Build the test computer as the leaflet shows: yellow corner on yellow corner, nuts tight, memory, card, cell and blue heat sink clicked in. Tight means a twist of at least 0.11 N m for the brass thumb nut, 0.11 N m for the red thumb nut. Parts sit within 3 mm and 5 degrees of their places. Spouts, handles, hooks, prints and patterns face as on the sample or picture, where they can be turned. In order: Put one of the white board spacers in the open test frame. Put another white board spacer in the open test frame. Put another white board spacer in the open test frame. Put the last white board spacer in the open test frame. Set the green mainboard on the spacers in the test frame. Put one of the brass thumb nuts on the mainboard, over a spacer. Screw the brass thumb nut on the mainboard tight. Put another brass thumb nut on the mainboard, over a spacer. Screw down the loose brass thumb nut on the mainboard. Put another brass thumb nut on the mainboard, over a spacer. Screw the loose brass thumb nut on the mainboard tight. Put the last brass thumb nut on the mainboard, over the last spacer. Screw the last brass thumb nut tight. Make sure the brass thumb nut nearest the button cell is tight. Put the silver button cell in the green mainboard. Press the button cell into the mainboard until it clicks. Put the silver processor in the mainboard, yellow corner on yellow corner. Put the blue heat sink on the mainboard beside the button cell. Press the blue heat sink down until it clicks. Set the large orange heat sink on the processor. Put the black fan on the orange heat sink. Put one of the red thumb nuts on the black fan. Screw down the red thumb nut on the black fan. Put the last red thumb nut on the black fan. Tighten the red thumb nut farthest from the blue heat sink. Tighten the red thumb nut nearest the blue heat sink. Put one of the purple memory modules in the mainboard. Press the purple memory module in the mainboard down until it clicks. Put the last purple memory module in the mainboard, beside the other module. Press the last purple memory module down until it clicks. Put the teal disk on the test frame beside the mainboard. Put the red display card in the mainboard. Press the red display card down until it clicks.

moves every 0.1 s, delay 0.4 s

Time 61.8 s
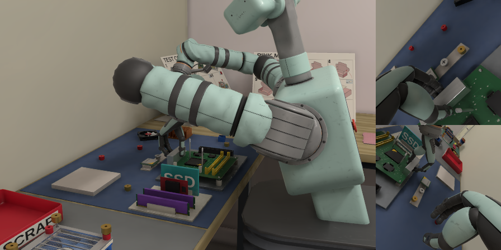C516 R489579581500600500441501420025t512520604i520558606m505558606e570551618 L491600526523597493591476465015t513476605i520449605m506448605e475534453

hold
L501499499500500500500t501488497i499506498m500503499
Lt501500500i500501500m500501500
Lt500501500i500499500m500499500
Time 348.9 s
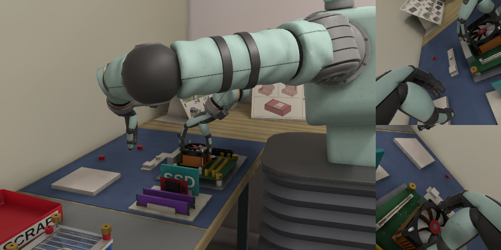C516 R505594519499600501408499538065t513499605i520579607m505575605e534535582 L465579489501600500507500400028t513481605i520440606m506441605e488522398

Rt500499500i500501500m500501500
Rt500499500i500502500m500502500
Rt500498500i500503500m500502500
Rt500497500i500503500m500503500
R501499500t500496500i500505499m500509500
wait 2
Ri500501500
hold
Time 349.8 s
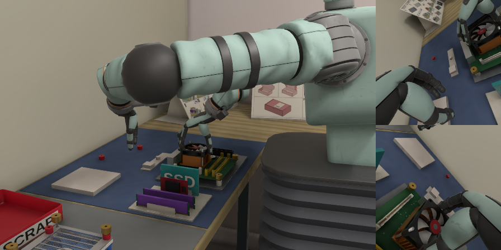C516 R505594519499600501408499538075t513494604i520583606m505580605e534535582 L465579489501600500507500400028t513481605i520440606m506441605e488522398

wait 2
R501498500
R501493500
R502485500e497487501
R497481506500498500500
R487479516500494500500
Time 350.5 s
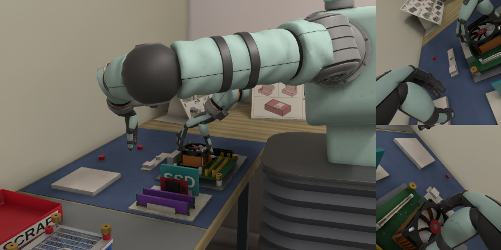C516 R505593519499600501408499538081t513493604i520586606m505586605e534535582 L465579489501600500507500400028t513481605i520440606m506441605e488522398

R486483517500494500500
R493491509
hold
hold
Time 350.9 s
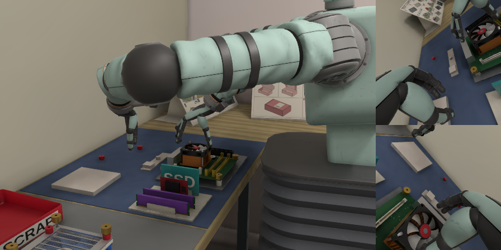C516 R502587522499600501406499534081t513493604i520586606m505586605e536528587 L465579489501600500507500400028t513481605i520440606m506441605e488522398

hold
hold
R486503517500492500500t500503500i500499500m500497500
R470506535499485499500t500509500i500493500m500492500
